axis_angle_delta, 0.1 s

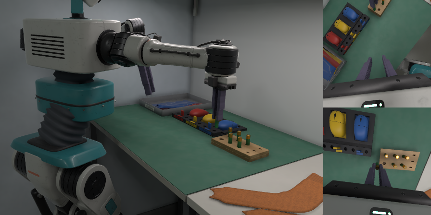R 359 -430 102, 0 0 -100, -43 -90 0, 13. L 286 -164 177, 8 -25 -97, -94 -34 1, 39. Base. Camera -759 -920 474, 80 53 -27, 56 -83 2

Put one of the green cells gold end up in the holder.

right position: 2.0 3.2 0.3; gripper: 1.1
left position: 0.0 0.0 0.0
base: 0.0 0.0 0.0
